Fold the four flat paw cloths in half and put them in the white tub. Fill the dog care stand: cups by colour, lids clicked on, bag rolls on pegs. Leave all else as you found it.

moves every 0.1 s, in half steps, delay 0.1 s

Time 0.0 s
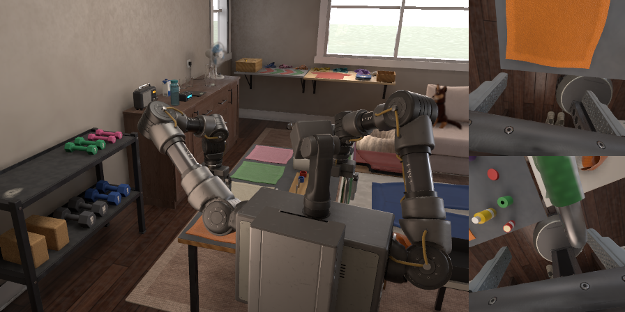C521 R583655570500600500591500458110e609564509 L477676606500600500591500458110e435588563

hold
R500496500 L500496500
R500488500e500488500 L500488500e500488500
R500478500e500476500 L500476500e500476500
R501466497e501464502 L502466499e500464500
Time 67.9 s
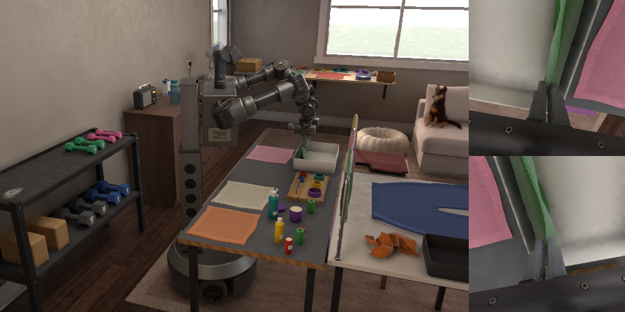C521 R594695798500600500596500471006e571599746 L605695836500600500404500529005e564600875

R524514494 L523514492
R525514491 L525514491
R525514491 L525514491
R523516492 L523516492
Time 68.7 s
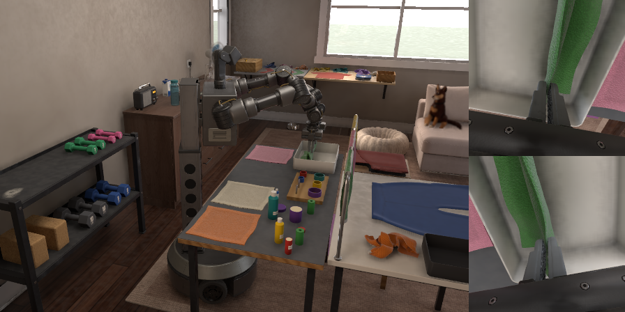C521 R603701795500600500596500471006e573605747 L615701833500600500404500529005e568608866

R521518493 L521518493
R521520493 L519520494
R521520493 L521520493
R519520494 L520522491
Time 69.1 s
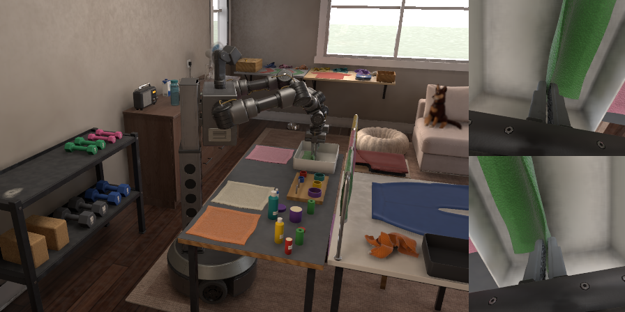C521 R608704793500600500596500471006e573608748 L620704832500600500404500529005e569613862

R519520492 L521520493
R519522492 L519522494e504528477
R519524494e505524502 L518524495e503532476
R519524497e505526502 L518526495e502532474
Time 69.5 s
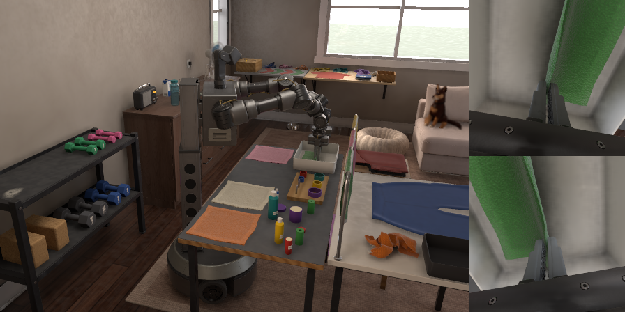C521 R612708792500600500596500471006e574612749 L624708830500600500404500529005e570619856

R518524495e504522503 L519524494
R519522492e503522505 L518524495
R519522492e503524505 L518522495
R519522494e501520506 L519522494
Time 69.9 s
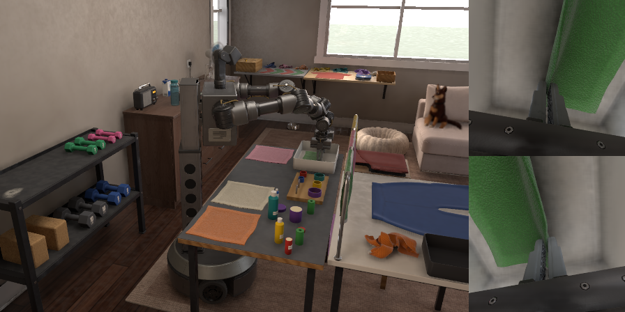C521 R616713791500600500596500471006e575619750 L628713829500600500404500529005e570626850

R518522495e501522506 L519522494
R514520497 L515520494
R510514497 L511512496
R506508499 L507508496
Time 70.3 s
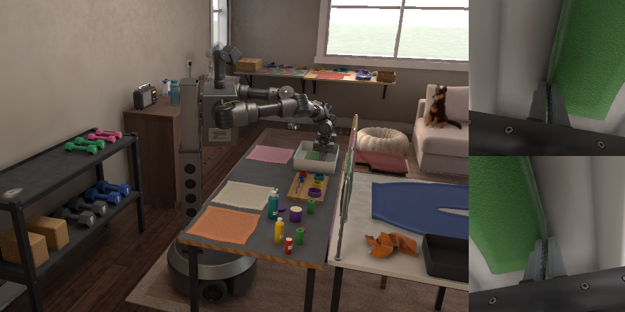C521 R619717790500600500596500471006e575624752 L631717828500600500404500529005e569633842

hold
hold
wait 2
L500502500500500500510
L500502500500500500503
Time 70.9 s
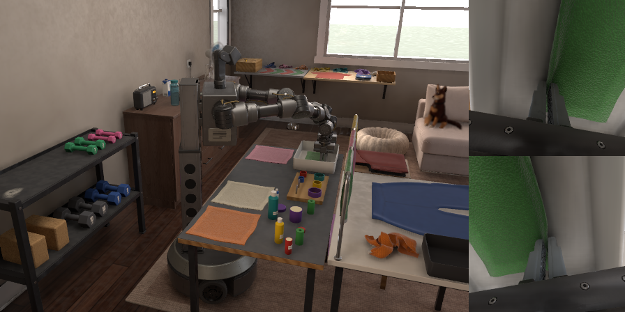C521 R620718789500600500596500471006e575625752 L632718828500600500404500529005e569635840

R500502500500500500511 L503504501500500500512
L503502501
hold
hold
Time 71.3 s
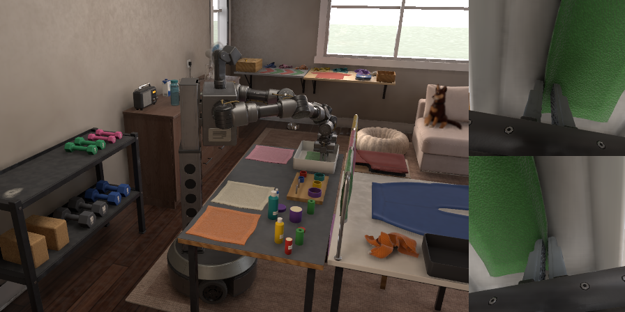C521 R620717789500600500596500471012e575625752 L632718828500600500404500529017e569635840

R500502500500500500510 L500502500500500500511
hold
R500500500500500500511 L500502500500500500510
hold
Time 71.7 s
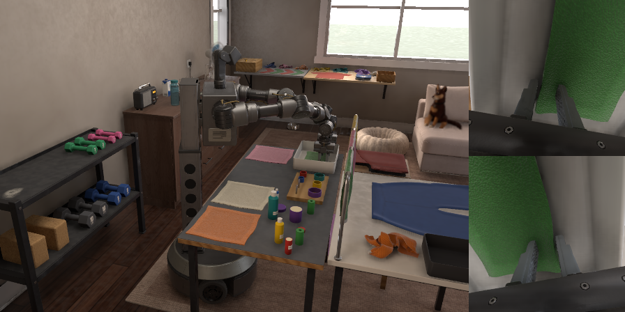C521 R620718789500600500596500471027e575625752 L632717828500600500404500529028e569635840

R500500500500500500507 L500498500500500500508
R500496500 L500494500
R500488500 L500488500
R498474501 L500476500
